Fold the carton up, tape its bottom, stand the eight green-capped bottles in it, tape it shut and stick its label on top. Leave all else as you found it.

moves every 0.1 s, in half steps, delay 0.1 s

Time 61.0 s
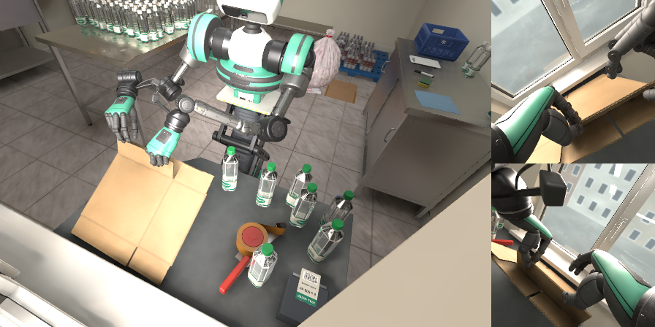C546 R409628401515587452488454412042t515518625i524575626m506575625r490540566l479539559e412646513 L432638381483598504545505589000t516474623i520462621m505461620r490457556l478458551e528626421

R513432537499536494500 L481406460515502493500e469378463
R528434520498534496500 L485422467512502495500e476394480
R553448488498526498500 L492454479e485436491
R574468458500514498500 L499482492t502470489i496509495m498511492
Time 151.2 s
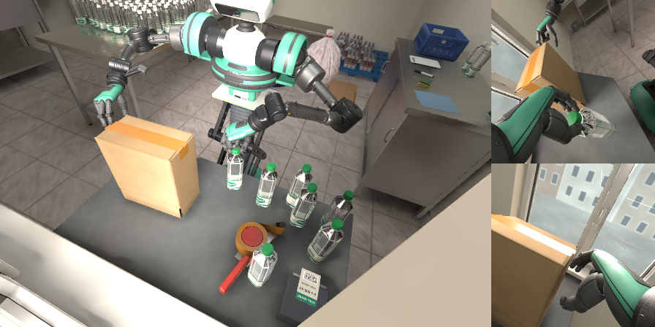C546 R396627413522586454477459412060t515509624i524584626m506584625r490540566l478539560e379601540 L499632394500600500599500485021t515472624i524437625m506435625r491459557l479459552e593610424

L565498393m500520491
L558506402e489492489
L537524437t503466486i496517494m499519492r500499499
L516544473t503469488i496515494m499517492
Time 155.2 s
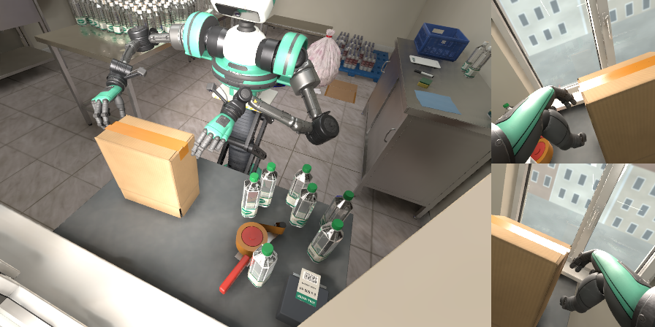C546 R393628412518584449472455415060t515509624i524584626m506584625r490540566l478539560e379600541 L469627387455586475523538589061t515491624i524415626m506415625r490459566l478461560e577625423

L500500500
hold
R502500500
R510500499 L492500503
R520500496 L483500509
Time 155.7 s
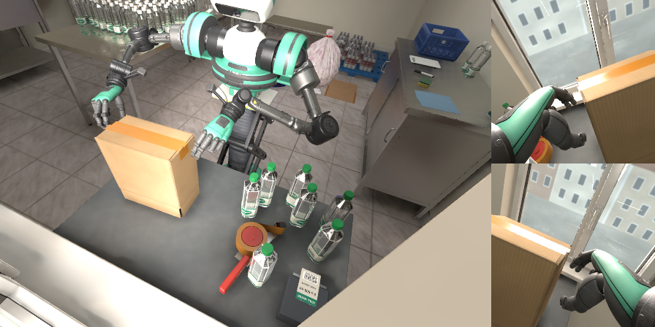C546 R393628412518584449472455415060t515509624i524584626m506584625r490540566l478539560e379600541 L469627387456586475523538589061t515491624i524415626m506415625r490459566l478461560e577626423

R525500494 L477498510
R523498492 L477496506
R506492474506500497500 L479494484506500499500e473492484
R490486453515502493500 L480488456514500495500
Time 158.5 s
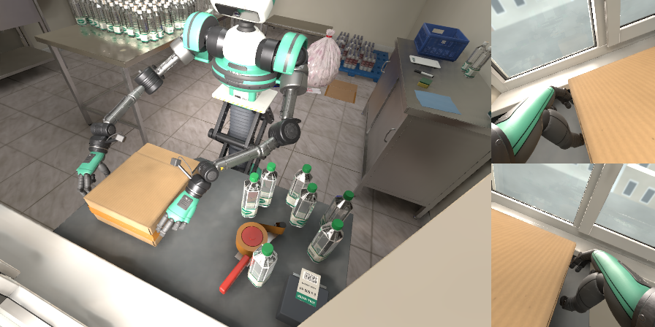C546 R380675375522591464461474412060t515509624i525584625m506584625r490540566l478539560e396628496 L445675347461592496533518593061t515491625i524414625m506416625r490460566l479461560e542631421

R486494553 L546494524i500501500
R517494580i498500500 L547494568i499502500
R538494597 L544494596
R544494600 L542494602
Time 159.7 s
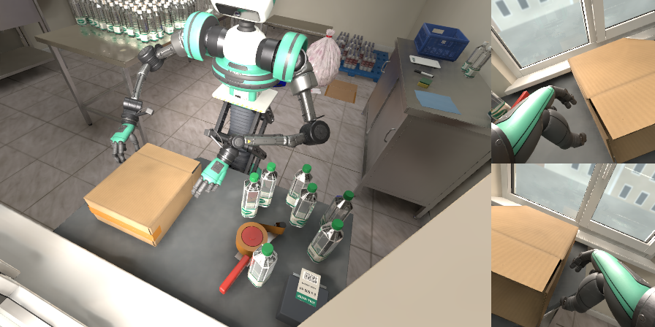C546 R393673416521591464461473412060t515509624i524584625m506584625r490540566l478539560e387622539 L466672384461592495533519593061t515491625i524415625m506416625r490460566l479461560e576639434

hold
hold
hold
L500498502
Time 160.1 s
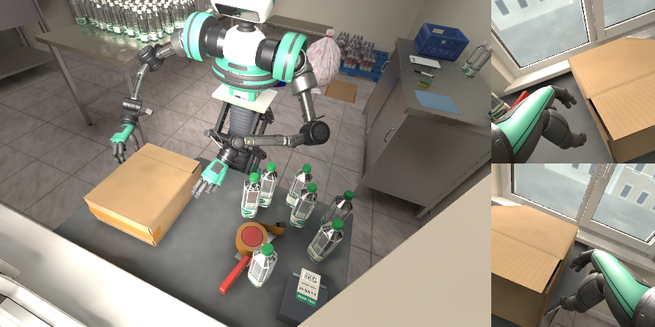C546 R393673416522591464461474412060t515509624i524584625m506584625r490540566l478539560e386622539 L466673384461592496533518593061t515491625i524415625m506416625r490460566l479461560e576638434

hold
hold
R500498502
hold
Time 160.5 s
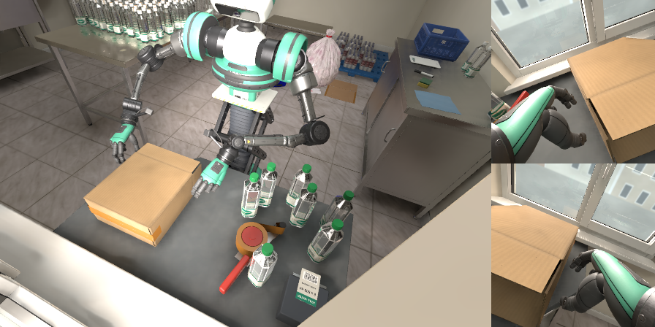C546 R393673416522591464461474411060t515509624i524584625m506584625r490540566l478539560e386622539 L466673384461592496533518593061t515491625i524415625m506416625r490460566l479461560e576639434

hold
R506508500 L489508513
R510516501500498500500 L478516524500498500500
R514520503500496500500 L471520532
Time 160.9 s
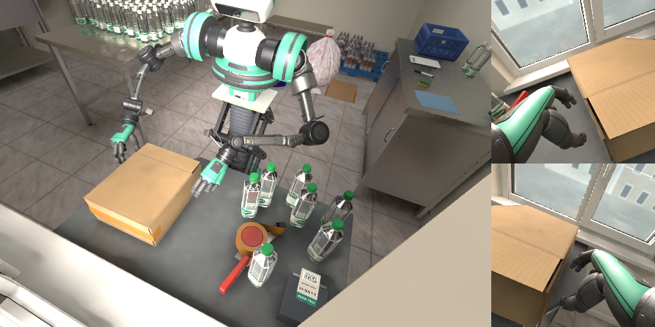C546 R394674416522591464462474411060t515509624i524584625m506584625r490540566l478539560e386622539 L465674386461592496533518593061t515491625i524415625m506416625r490460566l479461560e575639434

R514516503500496500500 L471516530500496500500
R510508503 L480506518
R504494500 L493494507
R504466498 L500466500
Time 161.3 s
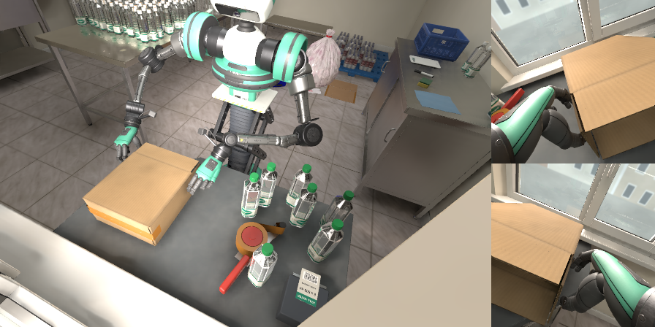C546 R396677417522591464463474411060t515509624i523585625m506584625r490540566l478539560e387623539 L461676390461592495531518593061t515491625i524415625m506416625r490460566l479461560e571643436

R506438497i501500500 L502438496
R508416495 L504416494e504476472
R510410495500500500500 L506410495500502500500e503472468
R512410495 L507410493e502472470
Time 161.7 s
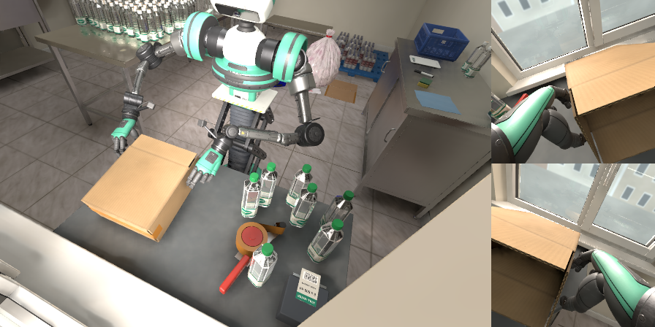C546 R397665416522591464463474411060t515509624i523584625m506584625r490540566l478539560e385619539 L461664389461592495531518593060t515491625i523416625m506416625r490460566l479461560e571641433

R513414493500502500500 L507414491e498474474
R513422493i502501500 L509420489500502500500
R513432491 L509430491500504500500
R513442493 L509440491
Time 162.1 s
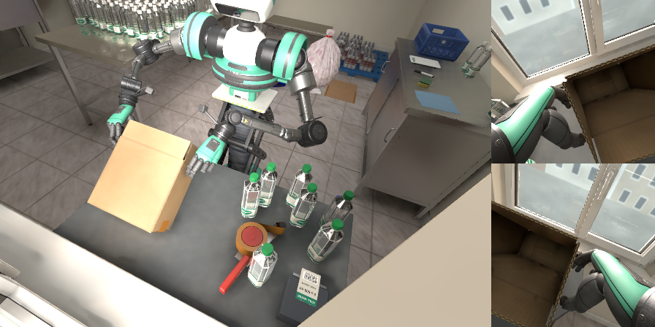C546 R399648415521591464462474411060t515509624i523584625m506584625r490540566l478539560e383614538 L463648387461592495531518593060t515491625i523416625m506416625r490460566l479461560e571635428

R513450493500500498500 L509450491
R513462493 L507460491i502500500
R511470493 L507468493500502500500
R508480495498500500500 L504480496
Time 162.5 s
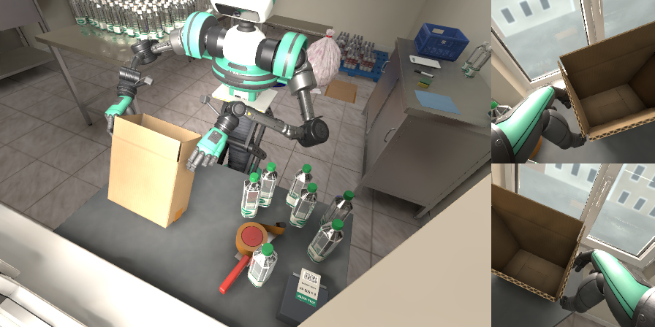C546 R401639414522591465461475411060t515509624i524584625m506584625r490540566l478539560e382613536 L465639385461592495532518593060t515491625i523416625m506416625r490460566l479461560e571632425

R504488498 L500486500
hold
R502498500
hold
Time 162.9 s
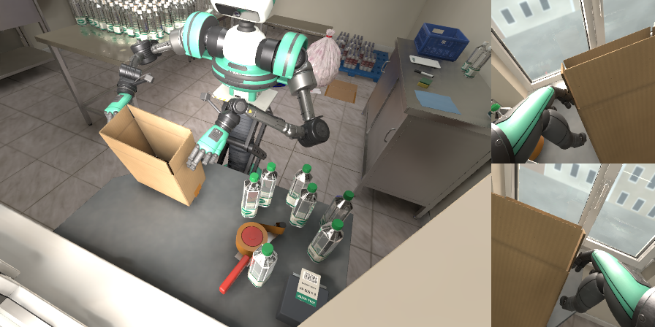C546 R401637413521591464461474412060t515509624i524584625m506584625r490540566l478539560e382613535 L465637385461592496532518593060t515491625i523416625m506416625r490460566l479461560e570631424

hold
Ri502501501 Li502499501
hold
hold
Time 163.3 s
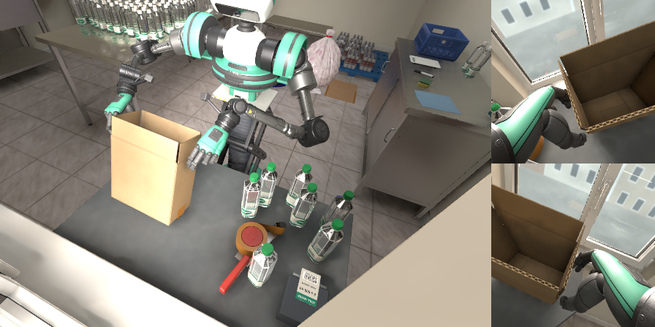C546 R401637413521591464461474412060t515509624i524585626m506584625r490540566l478539560e382613535 L465637385461592496532518593061t515491625i523415626m506416625r490460566l479461560e570631424

Li503501500
hold
hold
Ri502500499 Li502500499
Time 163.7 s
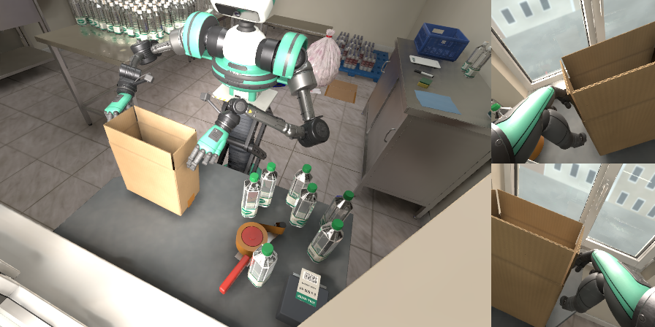C546 R401637413521591464461474412060t515509624i524585626m506584625r490540566l478539560e382613535 L466637385461592496532518593060t515491625i524416626m506416625r490460566l479461560e570631424

Li502499499
hold
hold
Ri502501500
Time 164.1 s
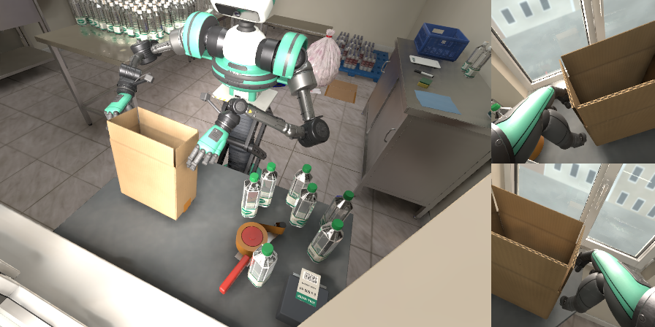C546 R401637413521591464461474412060t515509624i524584625m506584625r490540566l478539560e382613535 L466637385461592496532518593061t515491625i524415625m506416625r490460566l479461560e570631424

hold
hold
hold
Li502500501
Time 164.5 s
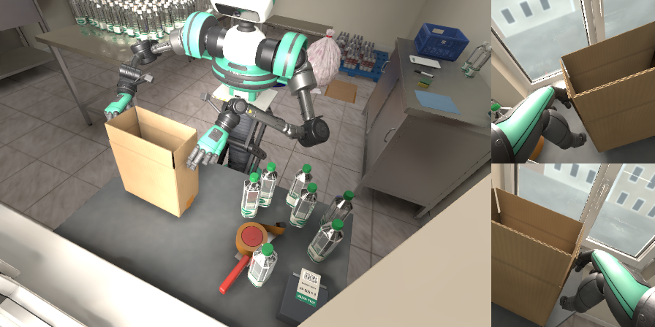C546 R401637413521591464461474412060t515509624i524584625m506584625r490540566l478539560e382613535 L466637385461592496532518593061t515491625i524415625m506416625r490460566l479461560e570631424

hold
hold
Ri502502500
hold
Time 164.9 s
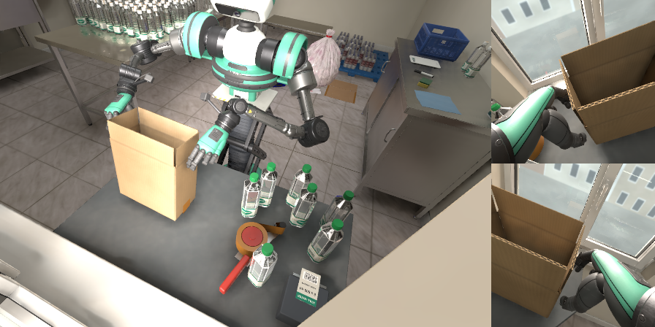C546 R401637413521591464461474412060t515509624i524584625m506584625r490540566l478539560e382613535 L466637385461592496532518593061t515491625i524415626m506416625r490460566l479461560e570631424

Li501500500
R507502511 L503500514
R515504533 L511502537
R521508540i502500501 L514506543
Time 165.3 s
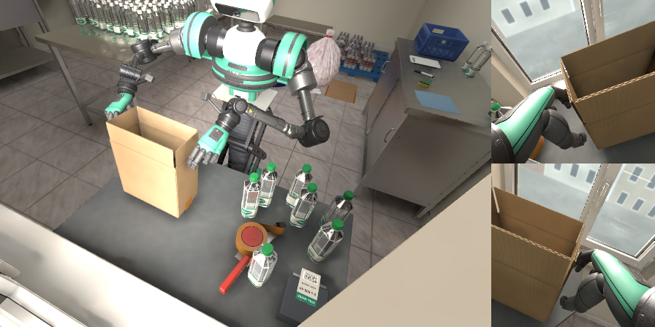C546 R401637415521591464461474412061t515509624i524585625m506584625r490540566l478539560e382613536 L466637386461592496532518593060t515491625i524416626m506416625r490460566l479461560e571631424

R516514527 L509512531
R504518500 L500518504
R492518477 L488518481i502500499
R487516465 L483516466
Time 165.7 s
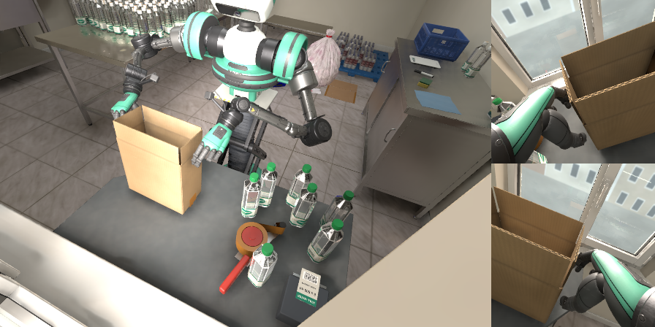C546 R403640419521591464461474412060t515509624i524584626m506584625r490540566l478539560e381608541 L468640390461592495532518593060t515491625i523416626m506416625r490460566l479461560e574632427

R487516463 L481514464e487496489
R480510476 L497510468
R466504497 L522504474i502499500
R461478511i501500499 L536480479
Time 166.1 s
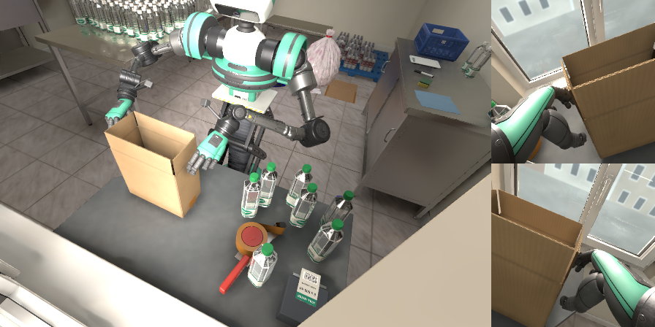C546 R399642413522591464461474412060t515509624i525585626m506584625r490540566l478539560e382615535 L466642384461592496533518593060t515491625i525416625m506416625r490460566l479461560e572632425

R471442514i499500499 L531440489i499500501
R483410509i498500500 L519406492
R487398507 L512398495
R485398507 L513398493
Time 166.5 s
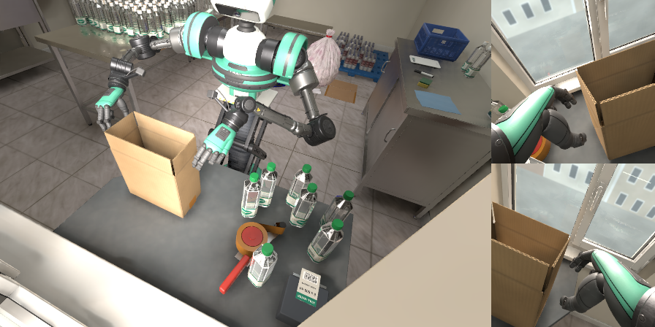C546 R394630415522591464461474412060t515509624i524585625m506584625r490540566l478539560e380608538 L471630381461592496533518593061t515491625i524415626m506416625r490460566l479461560e575628423

R487396507 L512398495e483458468
R490418505 L510418497
R496454504 L506456499
L502488498
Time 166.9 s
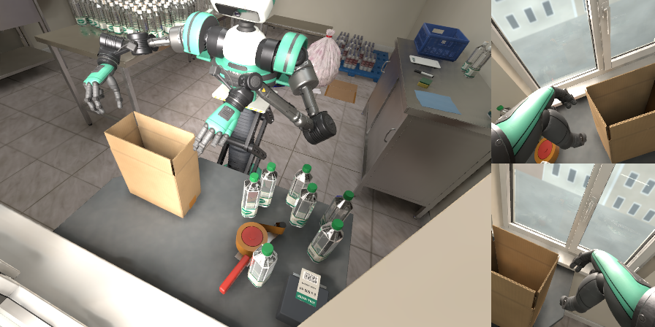C546 R392612416521591464461474411060t515509624i524585626m506584625r490540566l478539560e379604535 L474612380461592496533518593061t515491625i524416626m506416625r490460566l479461560e572620418

hold
hold
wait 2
R500500498 L500500500
R500502498
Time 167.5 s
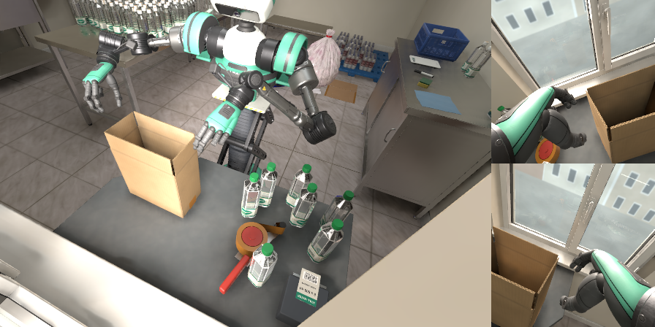C546 R392612416522591464461474411060t515509624i524585626m506584625r490540566l478539560e379604535 L474612380461592496533518593061t515491625i524416626m506416625r490460566l479461560e571620417

hold
L500500500
R500498500 L500500500
hold
R498498502502500500500t500503500i500499500m500497500 L504496500t500498500i500502500m500503500
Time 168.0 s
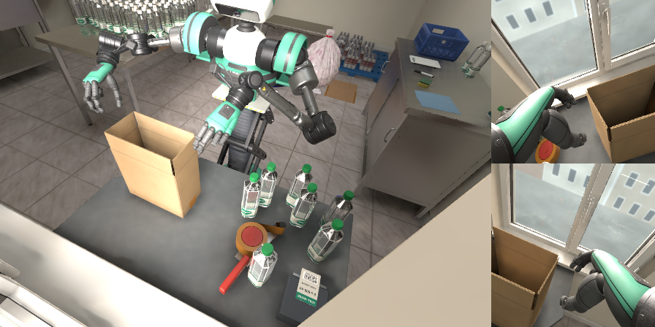C546 R392612416522591464462474411060t515509624i524585626m506584625r490540566l478539560e379604534 L474612380461592496533518593061t515491625i524416626m506416625r490460566l479461560e571620417

R483492509507494507500i500497500 L526478504498502496500t500496500m500502500
R464484517513488513500i500500499m500499500 L552456506499502490500t500484498i499507499m500507499r500499498l500500498
R448474528518480522500t500512499i500495499m500495499r500501498l501500498 L580438507497504486500t500498500i500501500m500501500r500499500l501500500
R441470533522478524500t500501500i500499500m500499500r500501500l501500500 L598434504497504482500i500501500l500500501
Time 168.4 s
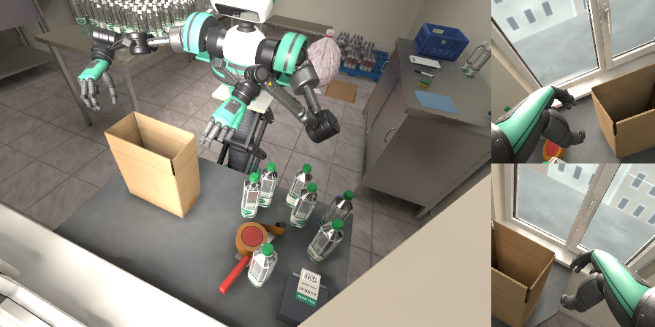C546 R387611418518594471468477408056t515512624i524583625m506582625r490540566l478539560e379603534 L480606381465594495535518592047t515482624i524420625m506420625r490460565l479461559e574617417

R447472530520478522500i500499500r500500501 L611452487496504480500i500498500r500500501l500500501
R460478523517484517500 L615478467496506478500
R477490512509490511500t500497500 L615510449498506478500
L609526439498506478500
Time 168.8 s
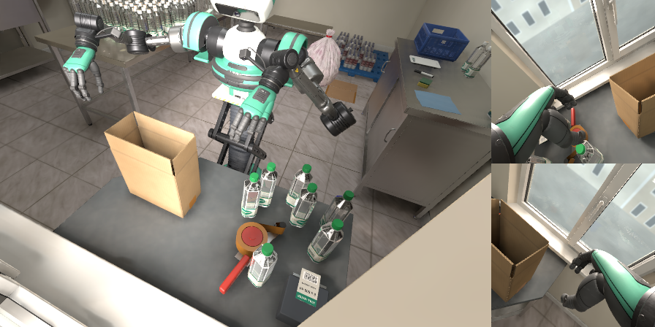C546 R377606424507598484483486402053t515513624i524582625m506581625r490540566l479539560e378601530 L503599377478597493540515590054t515487625i524419625m506419625r490460566l479461560e586610419

L606536434498504478500
L604538434496504478500
L604540436496504478500
L606540436496504478500
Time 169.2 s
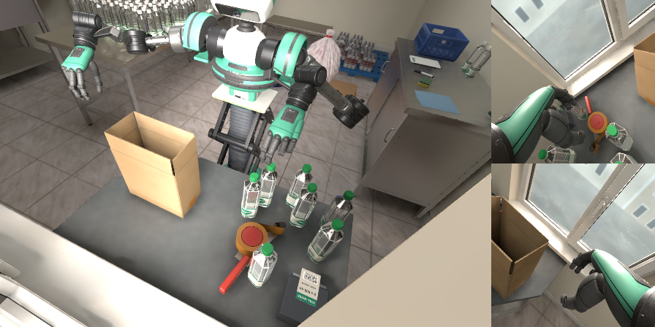C546 R376606424507599485484486402054t515512624i524582625m506581625r490540566l479539560e378601530 L524606364493599492545510589054t515487625i524418625m506419625r490460566l479461560e598606427

L606538434496504480500
L604538434496504480500
L604538434496504480500
L604540436496504478500
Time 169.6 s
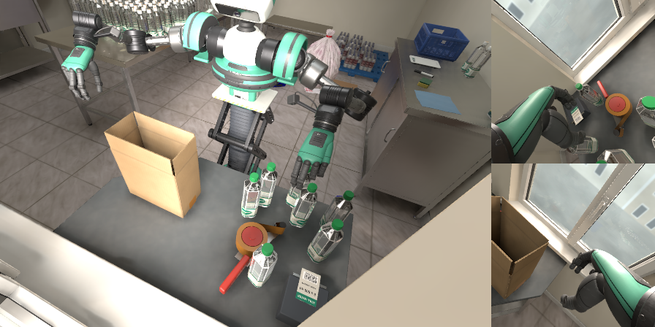C546 R376606424507599485484486402054t515512624i524582625m506581625r490540566l479539560e378601530 L548615349508599489549505587054t515487625i524418625m506419625r490460566l479461560e607602434

L604538436496504478500
L597542440496504480500
L568550457497504486500e504498504
L536556477499502492500
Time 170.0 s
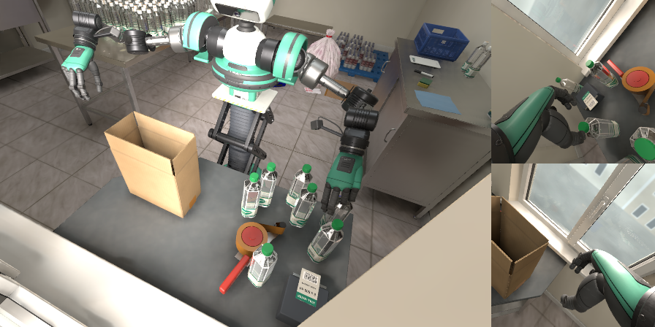C546 R376606424507599485484486402054t515512624i524582625m506581625r490540566l479539560e378601530 L566622338520597487552501586054t515487625i524418625m506419625r490460566l479461560e607601435

R500498502 L513538493
L504516500
hold
hold
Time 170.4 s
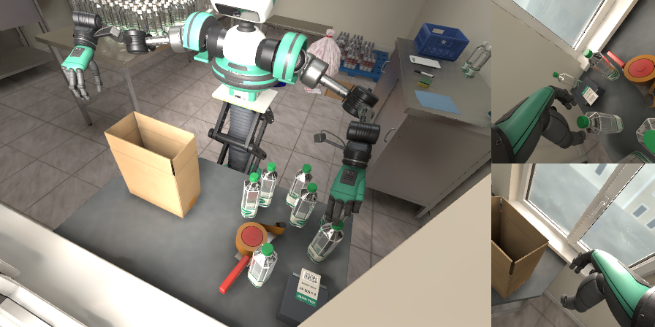C546 R376606424507599485484486402054t515512624i524582625m506581625r490540566l479539560e378601530 L569629336522597487552500585054t515487625i524418625m506419625r490460566l479461560e608601436

R500500500
L502512496t500494500i500506500m500505500
L509534491500502500500t500488500i500511500m500511500
L515554485500504500500t500488500i500512500m500512500
L517558483t500489500i500512500m500512500
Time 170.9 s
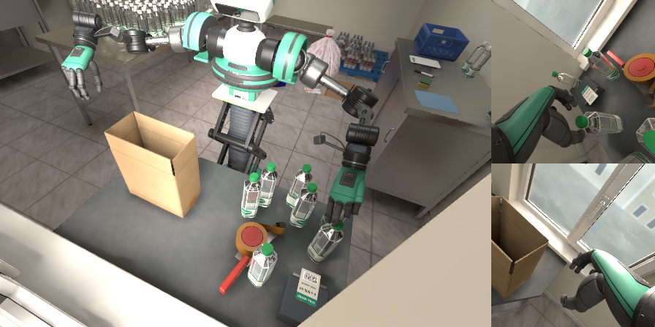C546 R376606424507599485484486402054t515512624i524582625m506581625r490540566l479539560e378601530 L570632336522597487553500585044t515482625i524424625m506423625r490460566l479461560e608602436

L513546487498502500500t500489500i500511500m500511500
L506524495t500496499i500502500m500502500
Lt501483495i499506498m500507497r500500498l500500498
Lt503470487i498511495m499513493r500500497l501500497
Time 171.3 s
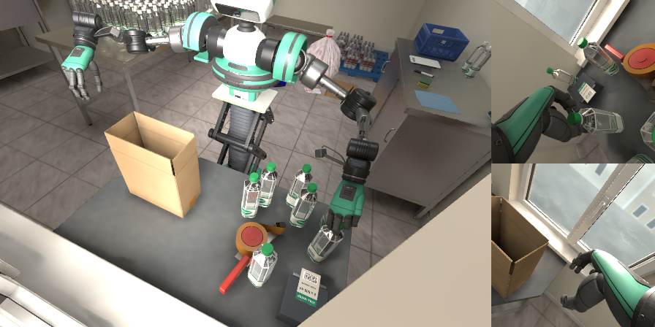C546 R376606424507599485484486402054t515512624i524582625m506581625r490540566l479539560e378601530 L572641333522597485554500584024t515473625i524436625m506433626r490460566l479461560e608604437

Lt504466485i498515494m499517492
Lt503468486m499518492r500500497l501499497
Lt503467486i498516495m499520492r500500497
Ll500500498
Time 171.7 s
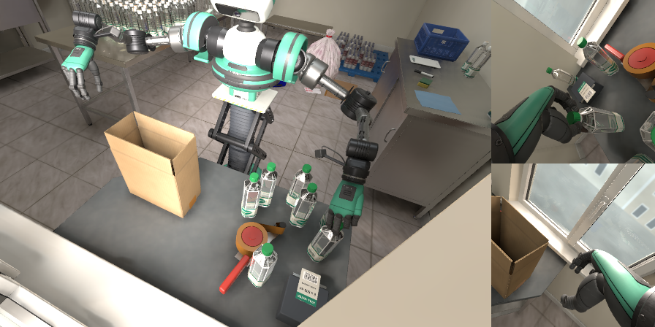C546 R376606424507599485484486402054t515512624i524582625m506581625r490540566l479539560e378601530 L572641333522597486554500584020t516470624i523437624m506433625r490460562l479460556e608604437

L498484500m500520491r500500497l500500498
L494456501500502500500t502470487i498513495m501518492l500500498
L471426508500506500500t500473490i498511496m501516493r500499497l500499498
L438412525500514500500t501470488i498513495m500518492l500499498
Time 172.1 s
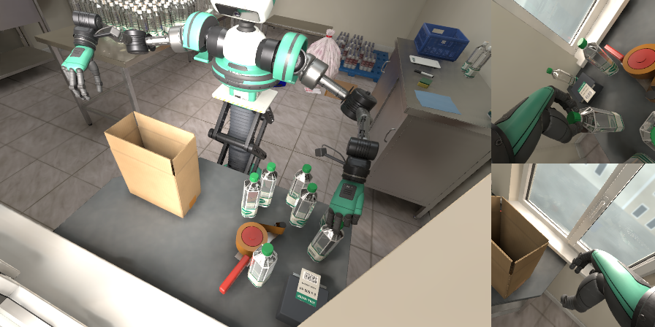C546 R376606424507599485484486402054t515512624i524582625m506581625r490540566l479539560e378601530 L572638333522597486555500584019t517470624i524438625m506434625r490460559l479460554e607604436

L407408538500518500500t501467485i498514494m499519491r500499498
L396410544500522500500t501467486i498514495r499499498l500499498
L394414541500522500500i498513495
L396418540500522500500t501468486r499499499
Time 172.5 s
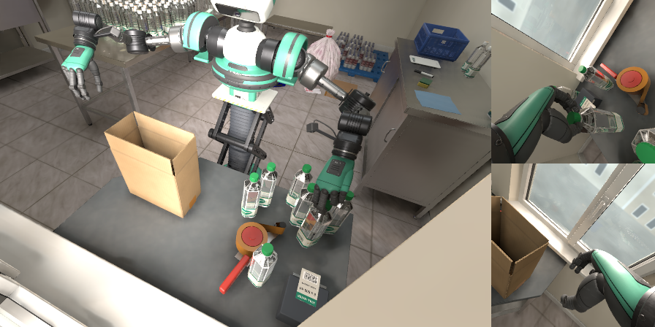C546 R376606424507599485484486402054t515512624i524582625m506581625r490540566l479539560e378601530 L556621339520597484564500577019t516470624i524439624m506434625r490459557l478459552e604604432

L396418540500522502500
L396416542500522502500
L396418544500522500500
L394416543500520500500
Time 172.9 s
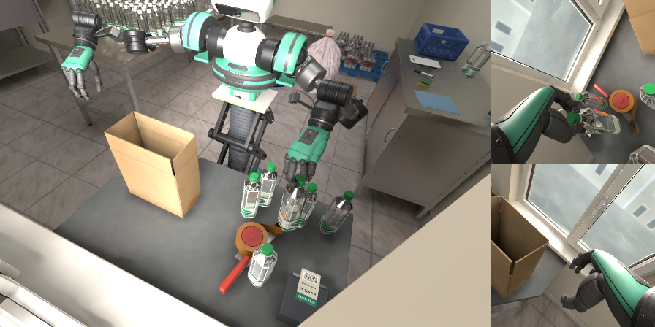C546 R376606424507599485484486402054t515512624i524582625m506581625r490540566l479539560e378601530 L536606347517597480575500567019t516470624i524439624m505434625r490458556l478458551e594604423

L394418541500520500500
L396418540500522500500
L398418540500522500500
L398416542500522502500
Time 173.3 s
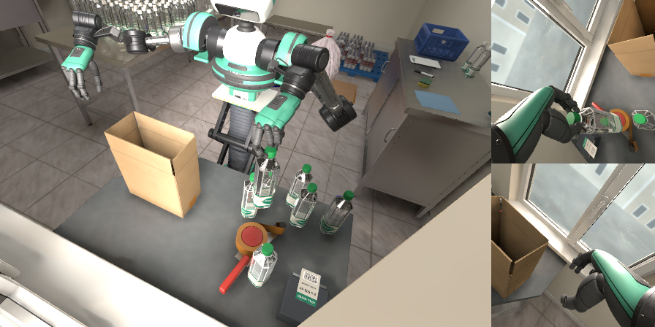C546 R376606424507599485484486402054t515512624i524582625m506581625r490540566l479539560e378601530 L515590355515596478583500555019t516470624i524440624m505434625r490458556l478458551e578600413

L396416544500522502500
L396418544500522500500
L396418542500522500500
L396418542500522500500
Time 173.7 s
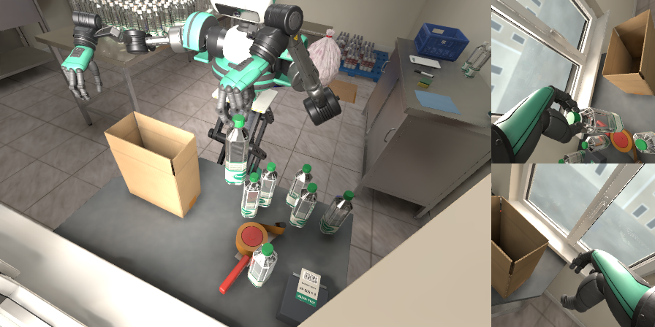C546 R376606424507599485484486402054t515512624i524582625m506581625r490540566l479539560e378601530 L494574363511597477591500542019t516470624i524440624m505434625r490458556l478458551e560590407

L394424543500522502500
L388436545498522502500
L384454547498524502500
L377472550498526500500e426452524
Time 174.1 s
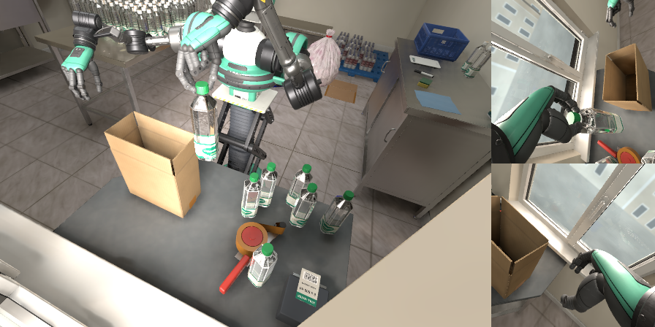C546 R376606424507599485484486402054t515512624i524582625m506581625r490540566l479539560e378601530 L469559373507597475597500526019t516470624i524440624m505434625r490458556l478458551e537574408

Re500502500 L388486547500524500500e448452524
L407492538500520502500t501469487i497511496m500520491r500499500e462454523
Re500498502 L440494525500512502500e474474518
L473496512500506502500e485490509
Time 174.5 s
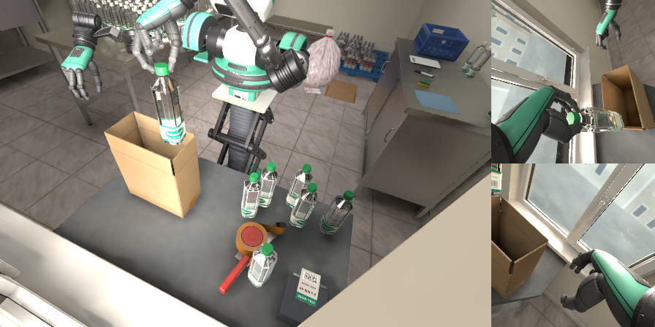C546 R376606424507599485484486402054t515512624i524582625m506581625r490540566l479539560e378601530 L450557380504597474599499511019t516470624i524440624m505434625r490458556l478458551e529567412

Le498496502
hold
hold
hold
